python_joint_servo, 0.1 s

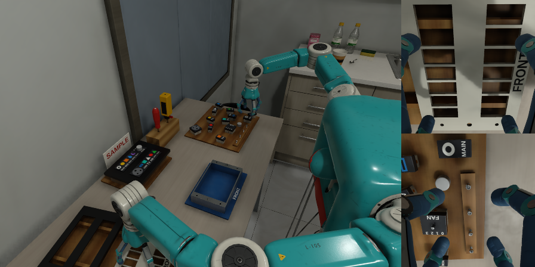R joints 52 98 -55 108 -81 80 85, 387 -484 120, 0 1 -100, -49 87 1, 64, tips 0 -39 123, 39 0 123, 0 39 123, -39 0 123. L joints 79 44 -71 58 -92 86 -106, 601 287 78, 0 0 -100, -71 -71 1, 117, tips 0 65 123, 65 0 123, 0 -65 123, -65 0 123. Torso joints 400. Base. Camera 349 615 757, 20 -78 -59, -97 -25 0
right.servo_j([0.911, 1.704, -0.961, 1.892, -1.420, 1.392, 1.491])
right.gripper.move(0.064)
right.move_thumb(0.000, -0.039, 0.123)
right.move_index(0.039, 0.000, 0.123)
right.move_middle(0.000, 0.039, 0.123)
right.move_ring(-0.039, 0.000, 0.123)
left.servo_j([1.380, 0.767, -1.234, 1.007, -1.601, 1.506, -1.846])
left.gripper.move(0.117)
left.move_thumb(0.000, 0.065, 0.123)
left.move_index(0.065, 0.000, 0.123)
left.move_middle(0.000, -0.065, 0.123)
left.move_ring(-0.065, 0.000, 0.123)
torso.move(0.400)
base.move(0.000, 0.000, 0.000)

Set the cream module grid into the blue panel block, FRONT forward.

right.gripper.move(0.063)
right.move_thumb(0.000, -0.037, 0.123)
right.move_index(0.037, 0.000, 0.123)
right.move_middle(0.000, 0.037, 0.123)
right.move_ring(-0.037, 0.000, 0.123)
left.servo_j([1.379, 0.766, -1.234, 1.008, -1.602, 1.506, -1.845])
left.move_thumb(0.000, 0.066, 0.123)
